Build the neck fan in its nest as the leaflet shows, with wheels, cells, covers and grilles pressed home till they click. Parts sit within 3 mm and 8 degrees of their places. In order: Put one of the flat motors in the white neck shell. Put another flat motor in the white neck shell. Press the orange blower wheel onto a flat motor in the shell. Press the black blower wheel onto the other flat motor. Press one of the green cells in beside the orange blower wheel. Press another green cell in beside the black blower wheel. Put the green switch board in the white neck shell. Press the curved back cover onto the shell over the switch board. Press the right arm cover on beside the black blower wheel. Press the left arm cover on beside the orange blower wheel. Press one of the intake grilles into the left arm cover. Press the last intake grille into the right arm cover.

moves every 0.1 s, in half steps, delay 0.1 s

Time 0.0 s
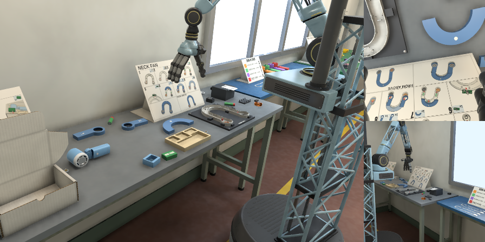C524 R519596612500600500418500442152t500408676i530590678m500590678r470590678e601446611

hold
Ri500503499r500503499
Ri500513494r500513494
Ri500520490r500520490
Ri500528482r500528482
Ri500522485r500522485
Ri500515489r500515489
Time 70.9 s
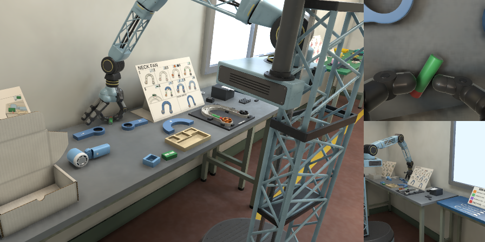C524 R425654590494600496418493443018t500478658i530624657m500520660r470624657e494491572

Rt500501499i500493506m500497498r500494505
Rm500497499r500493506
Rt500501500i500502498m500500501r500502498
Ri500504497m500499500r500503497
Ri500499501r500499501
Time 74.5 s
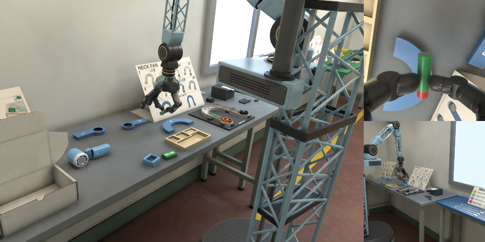C524 R499631580496600503417495556010t500482657i530605671m500515660r470605672e520447570

R618498540496560497500
R614502551496558497500e569498583
R615504560498560498500e570502579
R613508567498562498500e574506580
R612512573498562500500e578510579
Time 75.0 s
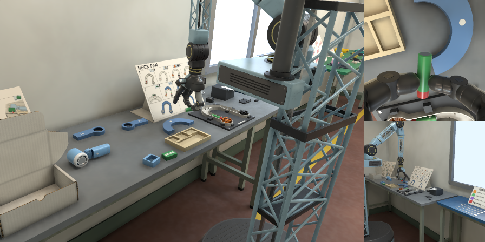C524 R530631593499600503459497591010t500482657i530605671m500515660r470605672e538447592

R607514578498562500500e581514573
R604514580498562500500e584514570
R600516581498562500500
R596518582500560500500
R595520584500562500500
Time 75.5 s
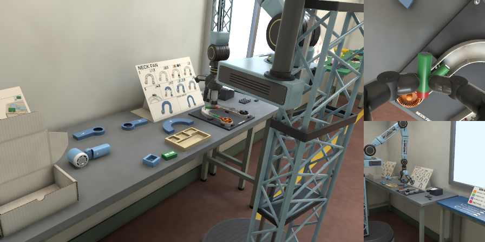C524 R556635613500600501514499599010t500482657i530605671m500515660r470605672e561451610

R596520591500562500500
R596524593498560500500
R590526589500552500500
R576524576500540500500
R556520556500522500500
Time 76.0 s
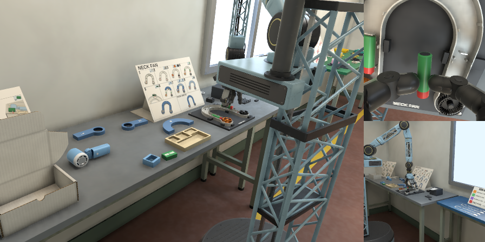C524 R580642637500600500561500579010t500482657i530605671m500515660r470605672e583458623

R532514533502510500500
R513508515
hold
hold
hold
